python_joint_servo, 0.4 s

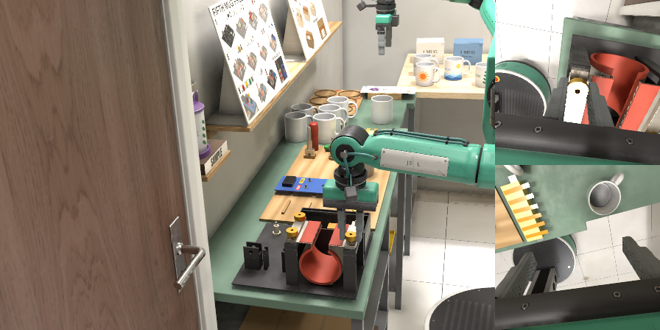R joints 137 64 -120 104 112 -98 37, 517 -396 307, 0 0 -100, 0 -100 0, 110. L joints 87 103 -83 103 92 -94 95, 374 659 147, 0 -1 -100, 100 8 0, 24. Torso joints 566. Base. Camera 69 1851 849, 38 -84 -39, -92 -38 -7
right.servo_j([2.389, 1.111, -2.101, 1.819, 1.952, -1.703, 0.640])
right.gripper.move(0.110)
left.servo_j([1.521, 1.793, -1.450, 1.805, 1.604, -1.634, 1.661])
left.gripper.move(0.024)
torso.move(0.566)
base.move(0.000, 0.000, 0.000)

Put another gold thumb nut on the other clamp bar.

right.servo_j([2.391, 1.110, -2.100, 1.818, 1.954, -1.706, 0.640])
left.servo_j([1.511, 1.792, -1.441, 1.807, 1.606, -1.638, 0.826])
left.gripper.move(0.000)
torso.move(0.564)
